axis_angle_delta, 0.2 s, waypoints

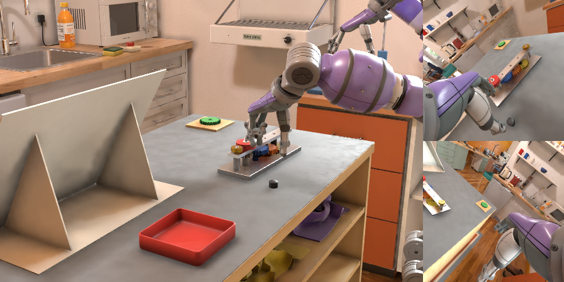R 353 38 215, 0 0 -100, 100 0 0, 96, tips 15 -12 123, 21 106 124, 4 106 125, -13 107 122. L 468 541 93, 0 0 -100, -84 54 0, 70, tips 15 -4 124, 24 -89 125, 6 -90 125, -10 -40 66. Base. Camera 189 1698 489, 32 -90 -31, -94 -34 -1

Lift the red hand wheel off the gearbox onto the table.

right position: 0.0 0.0 0.0
left position: 3.4 -3.0 1.8; rotation: -0.01 0.00 1.00 8.5; thumb: 0.0 0.1 0.0; index: 0.0 0.0 0.0; middle: 0.0 0.0 0.0; ring: 0.0 0.0 0.0
base: 0.0 0.0 0.0
